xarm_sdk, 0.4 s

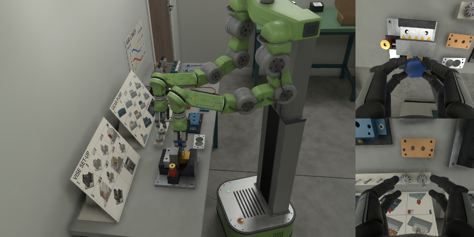R 542 -75 136, 1 0 -100, 35 94 0, 64, tips 19 -40 147, 18 40 147, -18 40 147, -18 -40 147. L 489 178 191, 0 0 -100, -31 -95 0, 31, tips 18 23 147, 18 -24 147, -18 -23 147, -18 23 147. Base. Camera 666 1356 1196, -11 -80 -59, -98 19 -7
right.set_servo_cartesian([542.0, -75.3, 136.2, 179.8, 0.2, 159.8])
right.set_gripper_position(430)
right.move_thumb(18.5, -39.9, 146.9)
right.move_index(18.4, 40.0, 146.8)
right.move_middle(-18.4, 39.9, 146.5)
right.move_ring(-18.4, -39.8, 146.8)
left.set_servo_cartesian([489.2, 177.8, 191.3, -179.8, 0.0, -18.0])
left.set_gripper_position(208)
left.move_thumb(18.3, 23.1, 147.4)
left.move_index(18.4, -23.7, 146.9)
left.move_middle(-18.4, -23.3, 147.2)
left.move_ring(-18.4, 23.4, 147.2)
base.move(0.0, 0.0, 0.0)

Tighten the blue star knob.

right.set_servo_cartesian([542.1, -75.3, 136.1, 179.8, 0.2, 159.8])
right.set_gripper_position(434)
right.move_thumb(18.5, -40.1, 146.9)
right.move_index(18.4, 40.3, 146.8)
right.move_middle(-18.4, 40.8, 146.8)
right.move_ring(-18.4, -40.3, 147.0)
left.set_servo_cartesian([489.3, 177.9, 190.5, -179.9, 0.1, -60.6])
left.set_gripper_position(84)
left.move_thumb(18.5, 7.0, 140.5)
left.move_index(18.4, -2.8, 138.2)
left.move_middle(-18.4, -1.1, 137.6)
left.move_ring(-18.4, 1.5, 137.5)
base.move(-0.1, -0.1, 0.0)
